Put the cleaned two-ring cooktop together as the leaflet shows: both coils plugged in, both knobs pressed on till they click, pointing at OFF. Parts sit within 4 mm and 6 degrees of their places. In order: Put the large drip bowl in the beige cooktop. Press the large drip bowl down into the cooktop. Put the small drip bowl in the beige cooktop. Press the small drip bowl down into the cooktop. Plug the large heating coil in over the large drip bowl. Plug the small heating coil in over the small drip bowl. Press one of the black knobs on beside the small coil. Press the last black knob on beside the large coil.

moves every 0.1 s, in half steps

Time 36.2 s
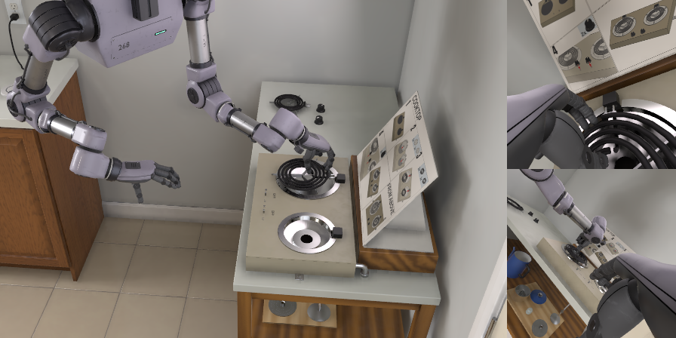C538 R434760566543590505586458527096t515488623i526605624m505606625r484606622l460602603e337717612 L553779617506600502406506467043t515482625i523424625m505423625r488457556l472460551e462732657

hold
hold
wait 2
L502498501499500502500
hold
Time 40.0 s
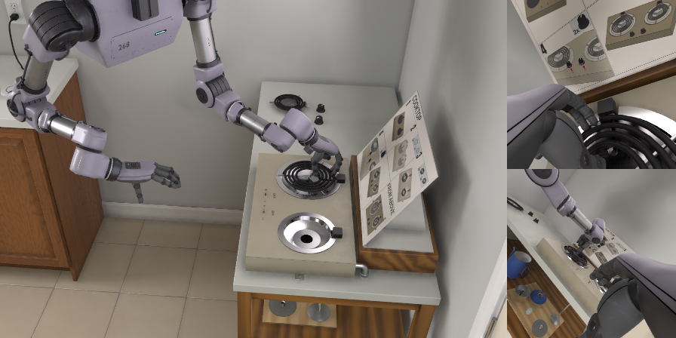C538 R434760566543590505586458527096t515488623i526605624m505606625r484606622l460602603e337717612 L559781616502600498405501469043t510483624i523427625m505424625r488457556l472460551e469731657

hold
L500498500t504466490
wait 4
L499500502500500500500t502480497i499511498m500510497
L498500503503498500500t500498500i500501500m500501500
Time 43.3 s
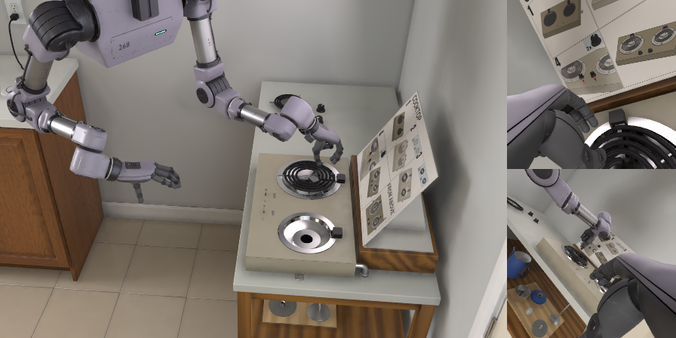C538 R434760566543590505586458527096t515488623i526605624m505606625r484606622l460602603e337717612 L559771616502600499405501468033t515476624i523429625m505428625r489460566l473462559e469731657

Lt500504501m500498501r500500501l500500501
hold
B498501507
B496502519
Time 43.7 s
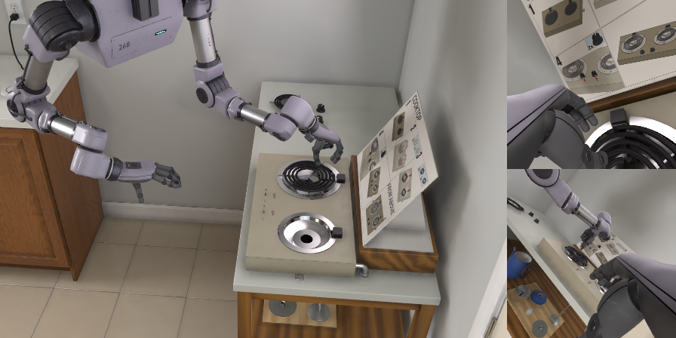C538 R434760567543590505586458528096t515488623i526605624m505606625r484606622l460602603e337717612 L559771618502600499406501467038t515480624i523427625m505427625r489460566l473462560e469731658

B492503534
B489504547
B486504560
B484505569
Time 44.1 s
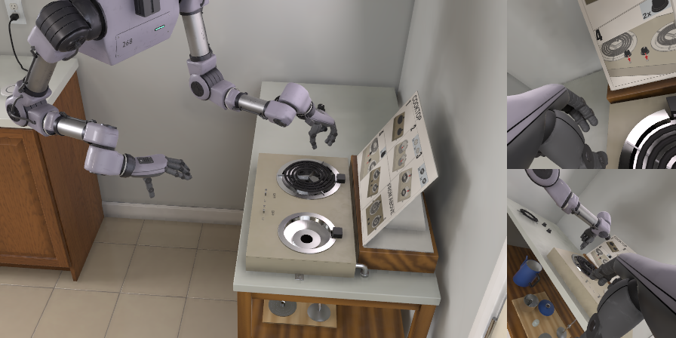C538 R441760576541590511581458541096t515488623i526605624m505606625r484606622l460602603e338717606 L557771645502600499411501454038t515480624i523427625m505427625r489460566l473462560e463731669

B483506573
B483506577
B483506575
B484505571
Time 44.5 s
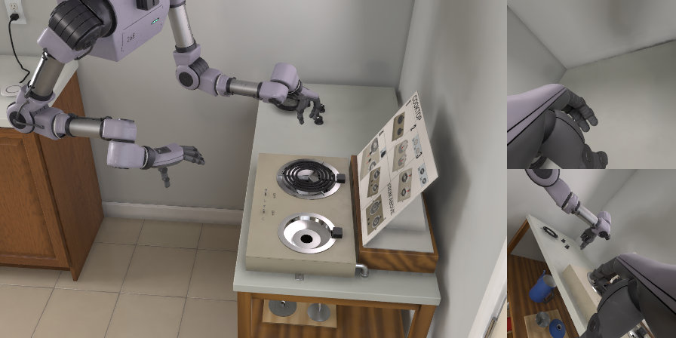C538 R449760590538590520570458557096t515488623i526605624m505606625r484606622l460602603e342717598 L547771683502600499424501435038t515480624i523427625m505427625r489460566l473462560e450731686

B485505564
B487504554
B490503543
B494502528
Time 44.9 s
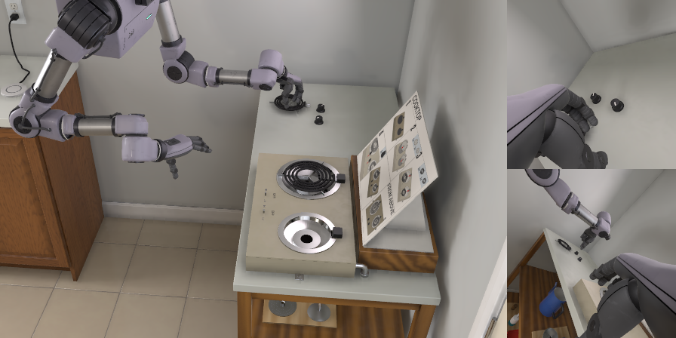C538 R452760601534590525561458567096t515488623i526605624m505606625r484606622l460602603e346717592 L536771707502600499434501425038t515480624i523427625m505427625r489460566l473462560e438731697

B497501514
hold
hold
hold
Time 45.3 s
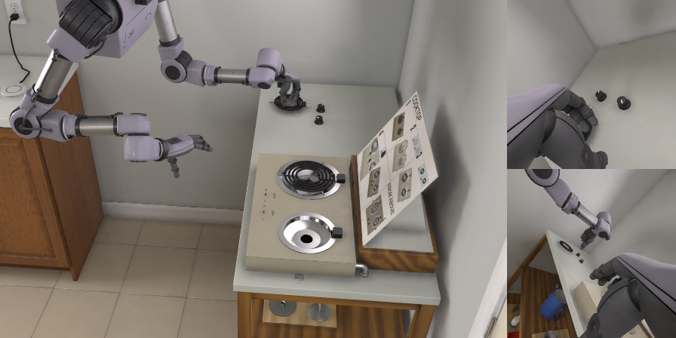C538 R453760602534590526560458568096t515488623i526605624m505606625r484606622l460602603e346717591 L535771709502600500435501424038t515480624i523427625m505427625r489460566l473462560e436731698

hold
hold
L511506538500512500500
L525514578503526500500
L534518615504536498500
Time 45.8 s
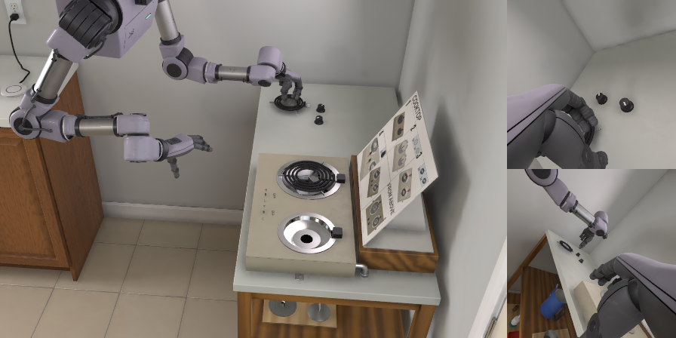C538 R453760602534590526560458568096t515488623i526605624m505606625r484606622l460602603e346717591 L537772716502600500429502430038t515480624i523427625m505427625r489460566l473462560e437731706

L537520622502540497500
L538524627501542498500
L537530625504542498500
L528546600502538497500
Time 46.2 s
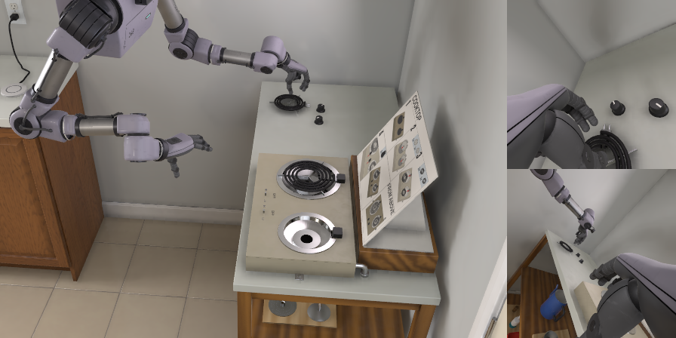C538 R453760602534590526560458568096t515488623i526605624m505606625r484606622l460602603e346717591 L545778742503600502412503453038t515480624i523427625m505427625r489460566l473462560e440724731

L518558570502532497500
L508542536501518498500
hold
hold
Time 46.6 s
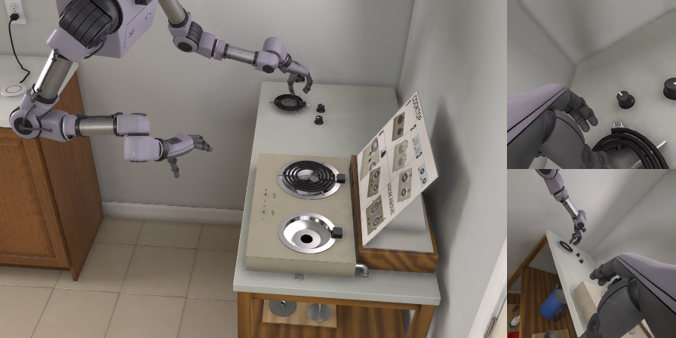C538 R453760602534590526560458568096t515488623i526605624m505606625r484606622l460602603e346717591 L547785751504600502406504467038t515480624i523427625m505427625r489460566l473462560e443721735

L500500500501500498500
hold
hold
L500520503498498499500
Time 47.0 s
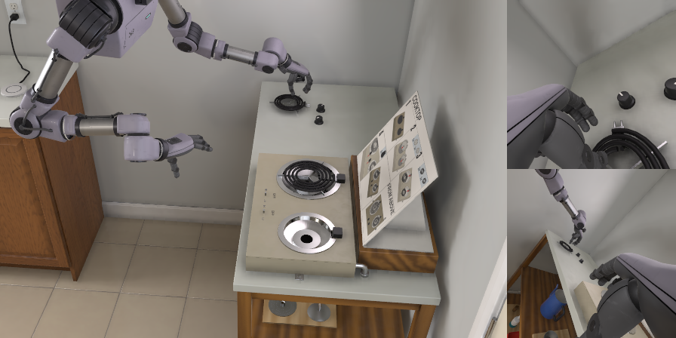C538 R453760602534590526560458568096t515488623i526605624m505606625r484606622l460602603e346717591 L547785751505600502406505467038t515480624i523427625m505427625r489460566l473462560e442721735

L504540505498494499500
L503550502
L503544500t500497500i500501500m500502500
L500528500t500494500i500504500m500505500
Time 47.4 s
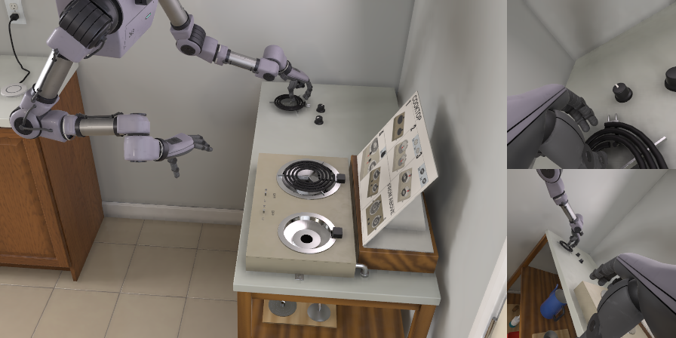C538 R453760602534590526560458568096t515488623i526605624m505606625r484606622l460602603e346717591 L548794751505600501407505464037t515479624i523427625m505427625r489460566l473462560e446722731

L500512500
L500502500t500495500i500504500m500501500
Lt500496500i500504500m500499500
Lt500501500i500502500
Lt501489497i500506499m500507498r500500498l500500499
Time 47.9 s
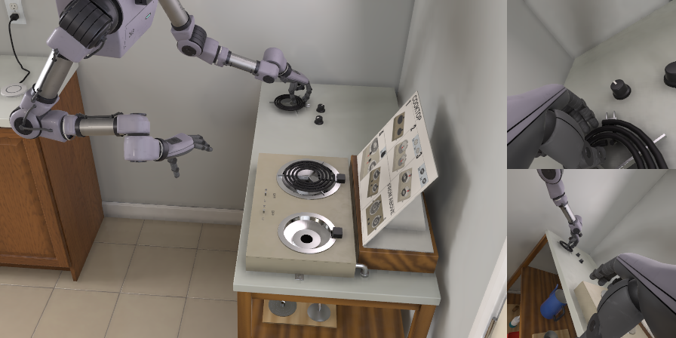C538 R453760602534590526560458568096t515488623i526605624m505606625r484606622l460602603e346717591 L548795751505600502407506464029t515474625i522431626m505429626r489460566l473462560e446723730

Lt502476492i499512497m500514496r500500497l500500497
Lt504466486i499517494m500518493
Lr500500497
Li499518494m500517493r500500497l500500498
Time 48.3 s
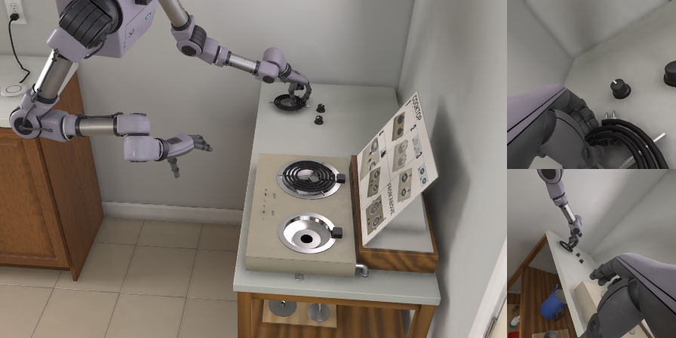C538 R453760602534590526560458568096t515488623i526605624m505606625r484606622l460602603e346717591 L548796752505600502407505464024t515471624i522432625m505432625r489460563l473462557e446723730

Ll500500498
Lr500500497l500500498
Ll500500498
hold
L500494500r500499497l500499498
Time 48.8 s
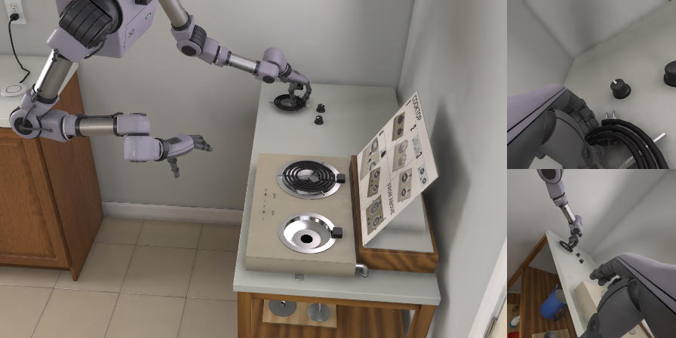C538 R453760602534590526560458568096t515488623i526605624m505606625r484606622l460602603e346717591 L548796752505600502407505464024t515471624i522432625m505432625r489460559l473462554e446723730

L501468496500496500500
L505440484500492500500
L514432448500484500500t504467486r500499499l500499498
L521442411500476500500
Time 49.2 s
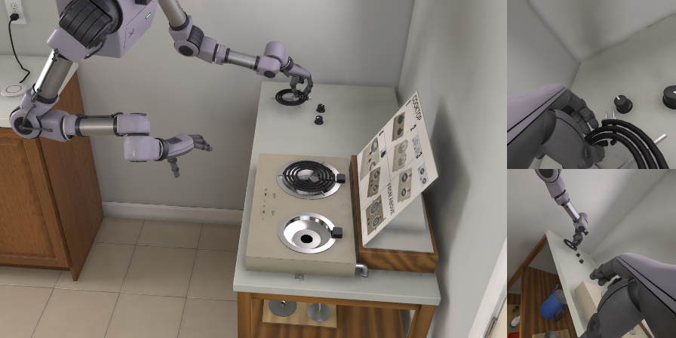C538 R453760602534590526560458568096t515488623i526605624m505606625r484606622l460602603e346717591 L549785745505600502410506457024t515471624i522432625m505432625r488458556l473461552e444723730

L524452386500472500500
L527454383500470500500
L526458385499470502500
L526460387499472502500
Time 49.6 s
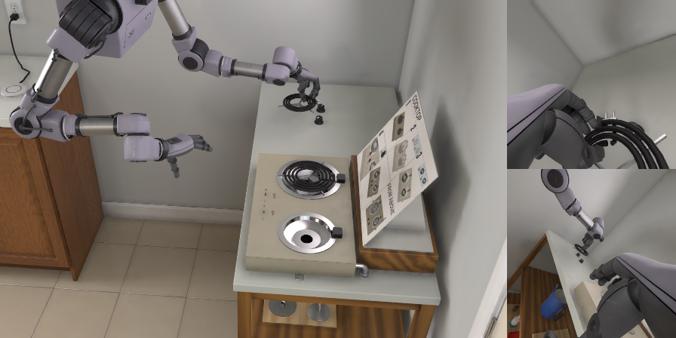C538 R453760602534590526560458568096t515488623i526605624m505606625r484606622l460602603e346717591 L554776721505600503421506439024t514471624i522432625m505432625r488458556l472461551e449727711

L523462395499474502500
L519468414502480501500
L511482451502488501500
hold
